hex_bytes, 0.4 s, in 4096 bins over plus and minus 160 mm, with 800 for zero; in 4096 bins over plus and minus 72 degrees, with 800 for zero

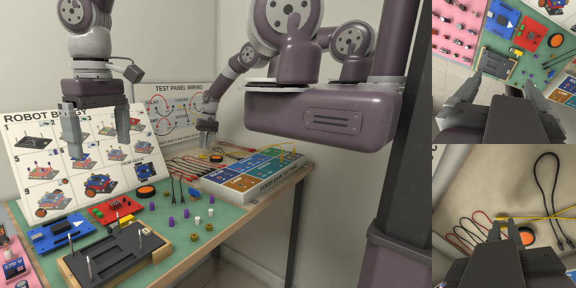R -53 303 1043, -15 99 -1, 95 15 28, 19. L -221 125 437, -1 100 0, 47 0 88, 94. Base. Camera 358, 0 27 96, 100 -1 0

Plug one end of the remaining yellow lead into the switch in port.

7FB7DF7E180C7F2C4ECB2800800800800800800000800800800
